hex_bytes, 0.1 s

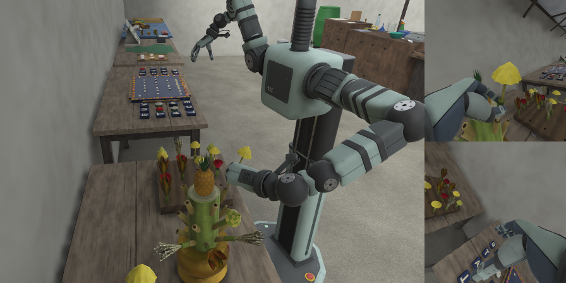R -37 354 1526, 0 100 0, -90 0 -43, 81, tips 13 -10 103, 18 89 104, 3 90 105, -11 90 102. L 72 463 673, -14 63 76, 93 35 -12, 1, tips 13 -29 104, 13 -49 105, 6 -38 52, -8 -36 47. Base. Camera 1513, 1 47 88, 100 -3 0

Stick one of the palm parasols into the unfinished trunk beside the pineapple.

800800800800800800000800800800800800800800800800800800800800800800800800800FFF800800800800800800800800800800800800800800800
